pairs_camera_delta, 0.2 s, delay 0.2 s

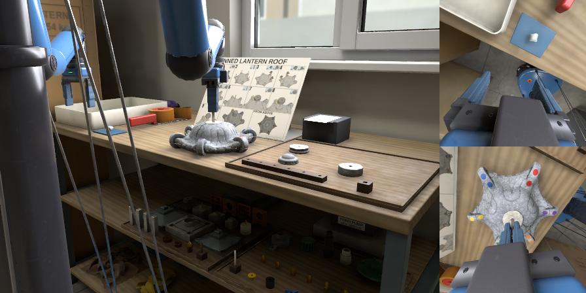R -20 -119 1136, 1 97 25, -17 25 -95, 7. L -489 -152 1289, 1 97 26, 90 10 -43, 94. Base. Camera 296, -1 -97 -25

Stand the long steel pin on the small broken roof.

R: position x=+0 y=+6 z=+2 grip=-6 | L: position x=+0 y=+0 z=+0 | base forward=+0 left=+0 turn_left=+0.0
